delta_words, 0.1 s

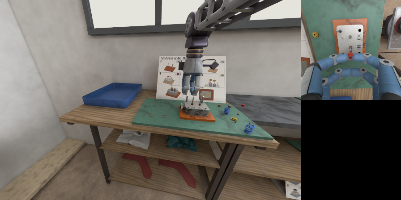R 167 153 419, 0 100 0, -19 0 -98, 8, tips 18 -12 130, 18 11 131, -18 5 129, -18 -6 129. Base. Camera 261, 0 40 92, 100 0 0

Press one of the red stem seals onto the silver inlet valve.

R right 2 down 4 near 1 close 8t500509494i500484490m500487491r500513492 B500500500
